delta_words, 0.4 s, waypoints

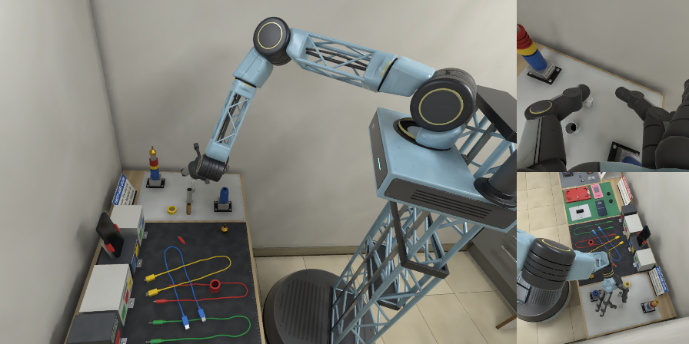R -139 824 979, -26 64 72, 89 -13 43, 42, tips 0 -34 175, 30 124 157, 0 31 178, -30 124 157. Camera 1752, 10 63 77, 99 -16 0

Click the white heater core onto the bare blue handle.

R left 24 down 49 tipaway 3 cw 15 tipleft 9 open 1t500499500i500500500m500500500r500500500
